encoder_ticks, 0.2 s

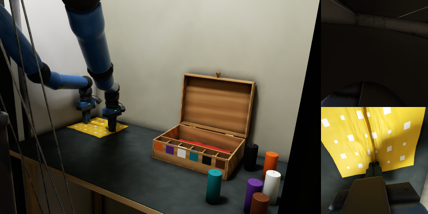R joints -27 41 30 0 -71 -55, 574 35 14, 0 0 -100, 99 -15 0, 6. L joints 1 30 50 0 -79 80, 600 228 13, 1 1 -100, 99 -15 1, 6. Torso joints 760. Base. Camera -544 -763 527, 87 41 -27, 43 -90 4
1742,2517,2386,2047,1244,1425,6,2063,2391,2613,2045,1144,2963,6,760,0,0,2048

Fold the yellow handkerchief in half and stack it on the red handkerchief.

1742,2526,2361,2047,1259,1426,0,2064,2394,2602,2045,1151,2962,0,760,0,0,2048
